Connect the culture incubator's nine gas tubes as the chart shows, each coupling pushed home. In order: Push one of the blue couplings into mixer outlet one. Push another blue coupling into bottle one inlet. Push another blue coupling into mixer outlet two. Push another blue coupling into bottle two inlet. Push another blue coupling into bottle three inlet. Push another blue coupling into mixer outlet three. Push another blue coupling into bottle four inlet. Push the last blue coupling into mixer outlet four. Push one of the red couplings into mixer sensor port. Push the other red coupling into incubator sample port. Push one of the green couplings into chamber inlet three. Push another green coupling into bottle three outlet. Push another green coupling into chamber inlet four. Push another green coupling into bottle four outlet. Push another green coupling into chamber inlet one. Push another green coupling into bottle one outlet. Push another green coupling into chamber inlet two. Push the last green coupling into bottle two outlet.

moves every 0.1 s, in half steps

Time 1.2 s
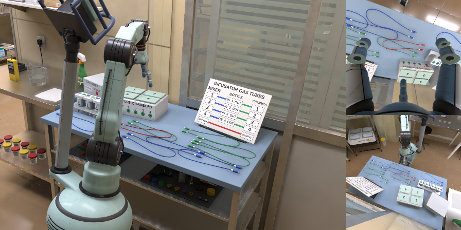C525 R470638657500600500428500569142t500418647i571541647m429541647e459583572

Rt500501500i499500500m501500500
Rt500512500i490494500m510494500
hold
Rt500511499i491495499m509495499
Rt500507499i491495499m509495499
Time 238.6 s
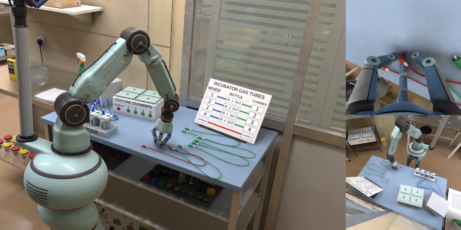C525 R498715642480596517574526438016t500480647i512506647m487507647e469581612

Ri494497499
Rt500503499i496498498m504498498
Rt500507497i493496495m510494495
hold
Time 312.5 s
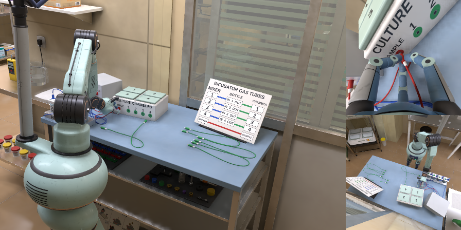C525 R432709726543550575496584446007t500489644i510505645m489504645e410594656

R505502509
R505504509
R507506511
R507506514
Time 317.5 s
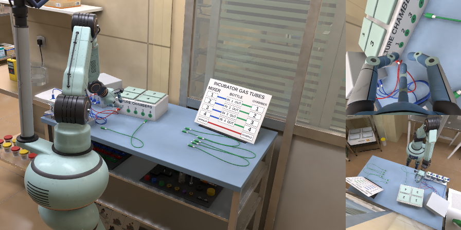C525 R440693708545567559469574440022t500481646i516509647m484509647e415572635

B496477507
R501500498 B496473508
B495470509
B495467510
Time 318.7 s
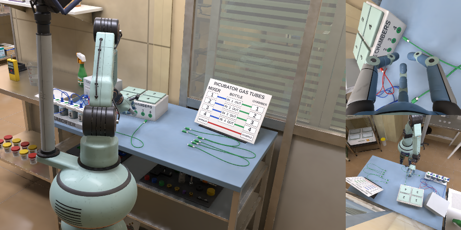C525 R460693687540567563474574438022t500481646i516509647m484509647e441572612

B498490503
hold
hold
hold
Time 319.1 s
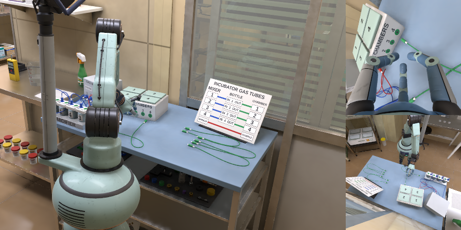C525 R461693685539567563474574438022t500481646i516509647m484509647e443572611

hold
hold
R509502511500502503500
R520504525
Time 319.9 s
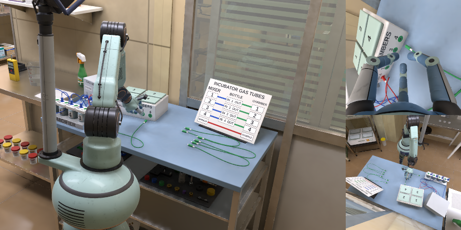C525 R470695696538569561467572439022t500481646i516509647m484509647e448576615

R528532537499504507500
R520532525
R513526515499502504500
R507518510
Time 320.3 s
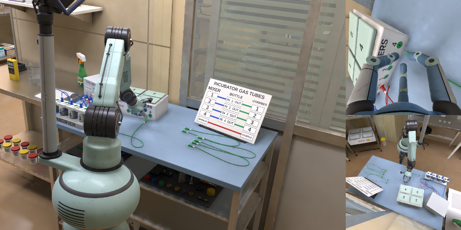C525 R474702702536572560463570439022t500481646i516509647m484509647e451582621

R504510504
hold
hold
hold
R499502501
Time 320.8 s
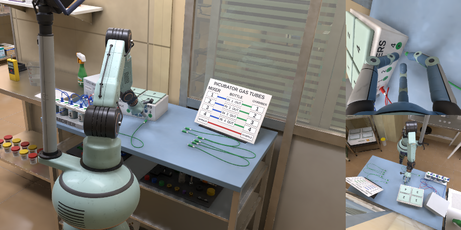C525 R475703702536572559463570439022t500481646i516509647m484509647e451583622

R500506503
R501510504500502500500
R501512504
R501512504
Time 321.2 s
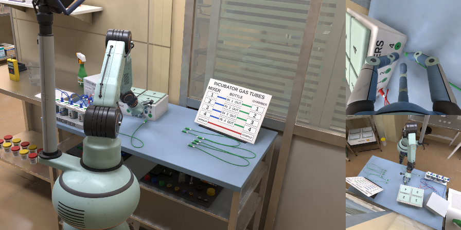C525 R475706703537572559462570439022t500481646i516509647m484509647e451585623

R501510504
R503510503
R501510504500502500500
R501510504
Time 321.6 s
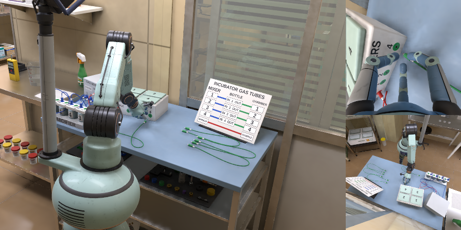C525 R476708704537572559462570439022t500481646i516509647m484509647e451587625

R501510504
R501510504
R501510504
R501510504500502500500
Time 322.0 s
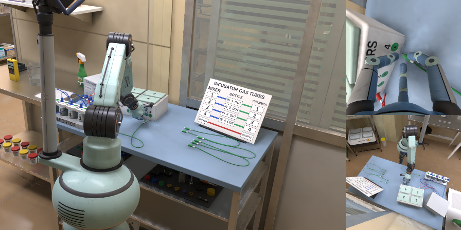C525 R476710705537572559461569439022t500481646i516509647m484509647e452589626

R501512504
R501512504
R501512501
R500510500
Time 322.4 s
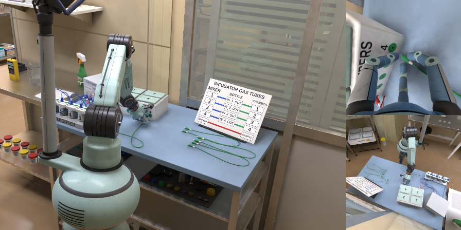C525 R476712706538572558461569439022t500481646i516509647m484509647e452591628

R500508500
R500506500
hold
R500502500
Rt500502500i498499500m502499500
Rt500505500i496498500m505498500
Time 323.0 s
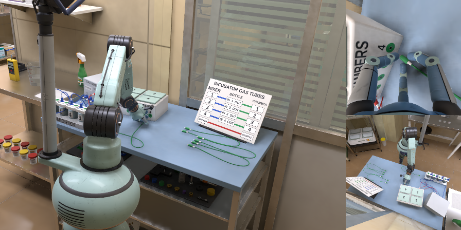C525 R476714706538572558461569439021t500481646i516509647m484509647e452592628

Ri495498500
Rt500505500i495497500m505497500
Rt500505500i495497500m505497500
Rt500505500i500500499m501500499
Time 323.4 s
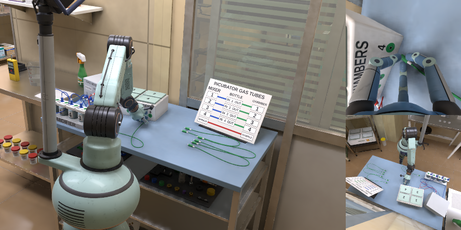C525 R476714706538572558461569439011t500487647i513507647m488506648e452592628

Rt500505500
Rt500505500i500501499m500501499
Rt500505500
Rt500501499i498499499m502499499
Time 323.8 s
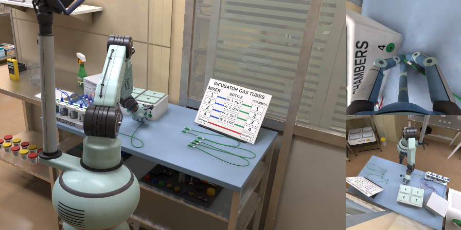C525 R476714706538572558461569439008t500493647i513507647m487507647e452592628

Rt500502498i494497497m506496497
Rt500505496i490494494m510494494
Rt500506496i489494494m511494494
Rt500505497
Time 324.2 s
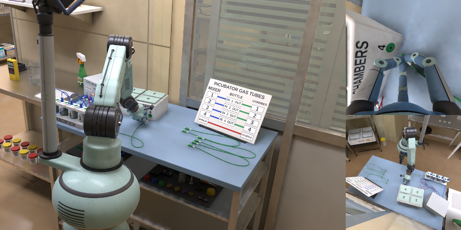C525 R476714706538572558461569439002t500496644i511504645m490504645e452592628

hold
hold
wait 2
R504498493500506500500
R506494486500512500500
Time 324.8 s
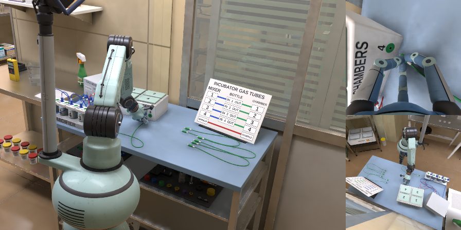C525 R477713705539572558460569440001t500496644i511504645m490504645e452592628

R508494480500516500500
R510494479500520500500
R511496477500522500500
R511496474499522499500
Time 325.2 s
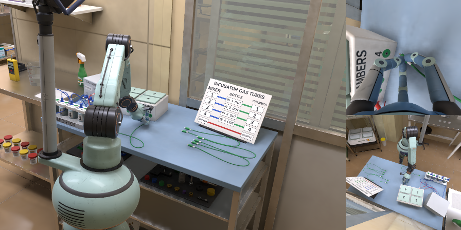C525 R479712700546572552452569447001t500496644i511504645m490504645e450591627

R513498473499524499500
R514500472500526500500
R513502473500524500500
R513502476499522499500
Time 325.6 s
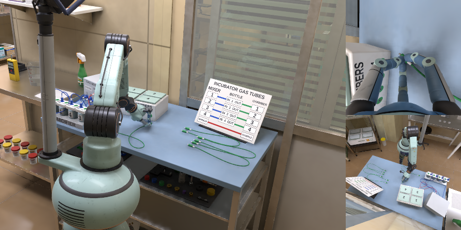C525 R482712694554572543443569456001t500496644i511504645m490504645e449590627

R513504476499522499500
R511504477500522500500
R508504480500518500500
R507504484500514500500
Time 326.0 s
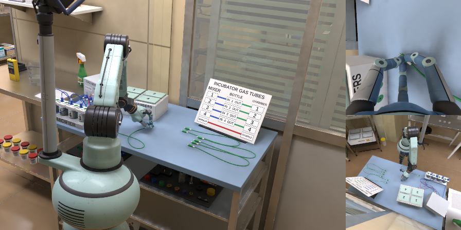C525 R485713689561572534437569465001t500496644i511504645m490504645e448591628

R506504491500508500500
R503502497
Rt500498500i495499498m506499497
Rt500489502i502503500m498503500
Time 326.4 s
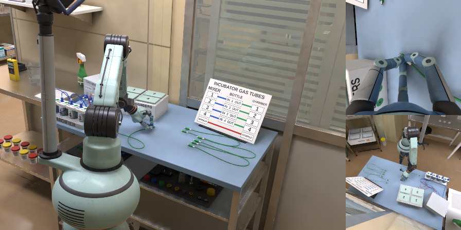C525 R485713688562572532436569467002t500496644i511504645m490504645e448592628

Rt500484503i507506502m493506502
Rt500486502i508507502m492507502
Ri507505502
Rt500497500i503502501m497502500
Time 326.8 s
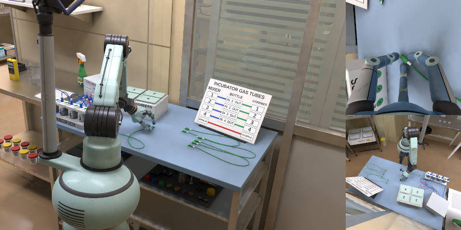C525 R485713688562572532436569467024t500480646i517510646m483510647e448592628

hold
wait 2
R500498500
hold
R500496500
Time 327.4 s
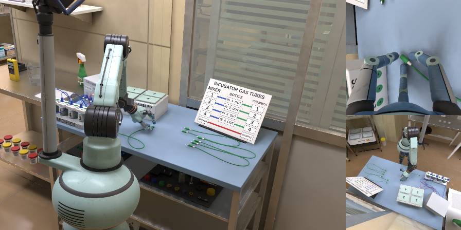C525 R485713688562572532436569467026t500479647i518511647m482511646e448591628

R500494500
R500492500
R500484500
R499476501
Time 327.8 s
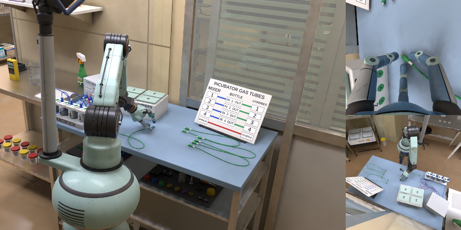C525 R485711688562572532436569467026t500479647i518511647m482511646e448590627

R499474501
R500472500
R500470500
R501476499
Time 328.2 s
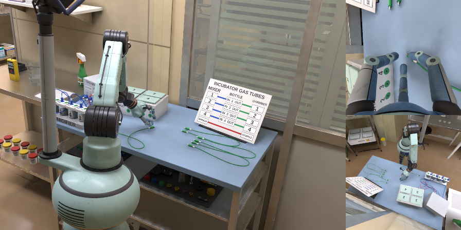C525 R485705688562572532436569467026t500479647i518511647m482511646e448586624

R500486500
R500496500
hold
hold
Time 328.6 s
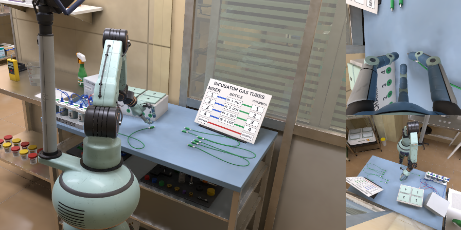C525 R485703688562572532436569467026t500479647i518511647m482511646e448584623

R500496497496500504500
R500492492492498509500
R500494489490498513500
R500502489487496516500
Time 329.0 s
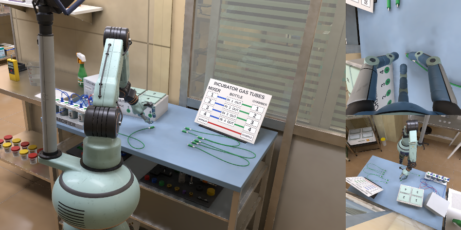C525 R485702686556578528432563462026t500479647i518511647m482511646e449582621

R501508493485494518500
R501510496485494521500
R500510500486494523500
R499510501486494523500t500501500i499499500
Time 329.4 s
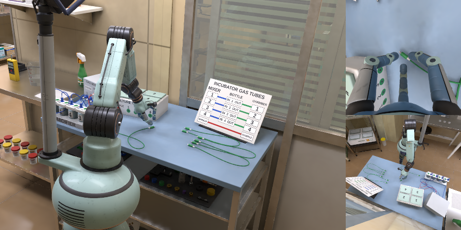C525 R485705685542588521425547453026t500479647i518511647m482511646e453581619

R499510501489492520500t500504499i495497498m504497499
R499510504492492520500t500503500i497498500m502498500
R499508504493494518500t500503499i496497498m504498499
R497506503493494516500t500499500i501500500m499501500
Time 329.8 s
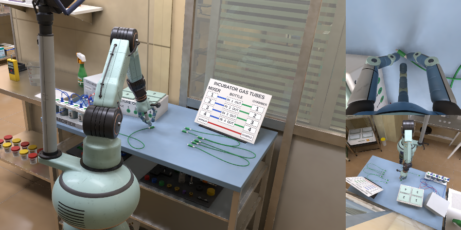C525 R484707686528594517422533446018t500483646i514508646m485509646e457582620

R497506503496494513500t500500501m500500501
R499506501496496510500t500499501i501501501
R499504501499496507500
R500502500499498504500
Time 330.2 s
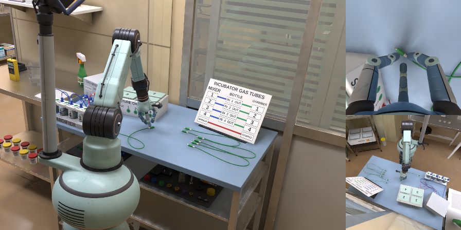C525 R483708686522596516422527443020t500482647i516509646m484509647e459583620

hold
hold
R500502500
R501504501
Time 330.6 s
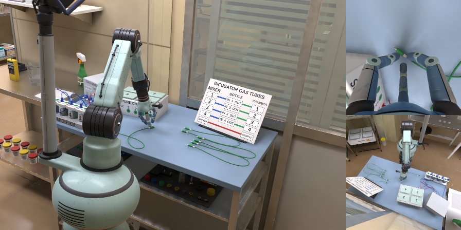C525 R483708686521597515422526443020t500482647i515509646m484509647e460583620

R504508504
R506510506501502501500
R504508504
R504508504500502500500
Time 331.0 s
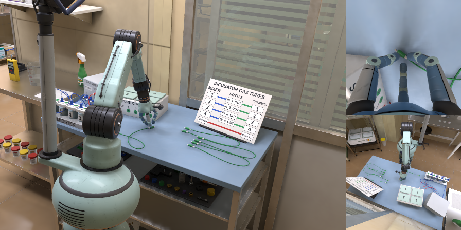C525 R484710687521597515421526444020t500482647i515509646m484509647e460584621

R506510506500502500500
R506510506500502500500
R504508504500502500500
R503508503
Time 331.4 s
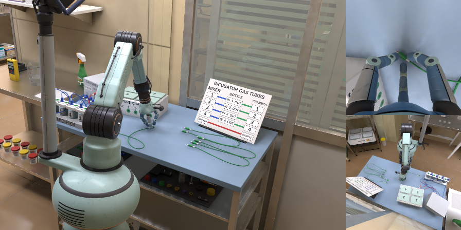C525 R485712688521597515420526445020t500482647i515509646m484509647e461586623

R501508501
R500506500
R500506500
R500508500
